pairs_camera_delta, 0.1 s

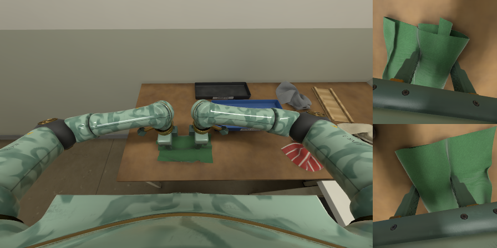R 51 76 572, -4 53 85, 0 85 -53, 56. L -74 81 569, 5 54 84, 0 -84 54, 56. Base. Head 0 58. Camera 546, 0 -53 -85

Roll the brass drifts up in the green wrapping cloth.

R: position x=+0 y=+1 z=+2 rotation rx=+0.5 ry=+0.2 rz=-0.7 grip=-4 | L: position x=-1 y=+2 z=+3 rotation rx=+0.0 ry=-0.4 rz=+0.3 grip=-4 | base forward=+0 left=+0 turn_left=+0.0 | head pan=+0.1 tilt=+0.0
